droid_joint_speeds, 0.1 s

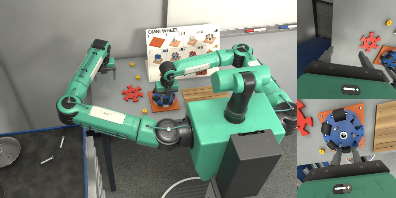R joints 90 -4 -93 93 -90 87 -83, 449 168 74, 0 0 -100, 0 -100 0, 35. L joints 106 69 -101 96 96 -93 27, 569 469 156, -1 0 -100, 0 -100 0, 85. Torso joints 566. Base. Camera -615 450 1362, 64 -11 -76, -17 -99 1

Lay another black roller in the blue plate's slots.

[0.01, 0.01, 0.01, 0.01, 0.01, 0.01, 0.01, 0.62, 0.00, 0.00, 0.00, 0.00, 0.00, 0.00, 0.00, 0.23, 0.000, 0.000, 0.000, 0.00]
